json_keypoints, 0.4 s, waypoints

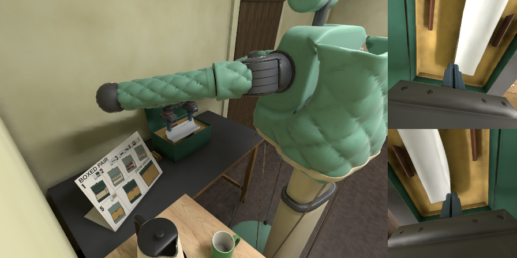R 712 159 971, 0 0 -100, 96 27 0, 2. L 662 346 970, 0 0 -100, -96 -27 1, 2. Base. Camera -415 813 1707, 72 -44 -53, -51 -86 1
{"right": {"points": [712.5, 159.2, 1091.1, 701.6, 156.0, 971.1, 723.0, 161.8, 971.1]}, "left": {"points": [662.3, 346.8, 1090.2, 651.0, 343.4, 970.3, 672.4, 349.4, 970.2]}, "base": [0.0, 0.0, 0.000]}

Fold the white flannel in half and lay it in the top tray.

{"right": {"points": [752.8, 170.3, 1052.4, 742.9, 167.3, 932.4, 763.4, 172.9, 932.4]}, "left": {"points": [702.1, 359.0, 1051.4, 691.8, 355.8, 931.4, 712.6, 361.6, 931.4]}, "base": [0.0, -0.1, 0.001]}
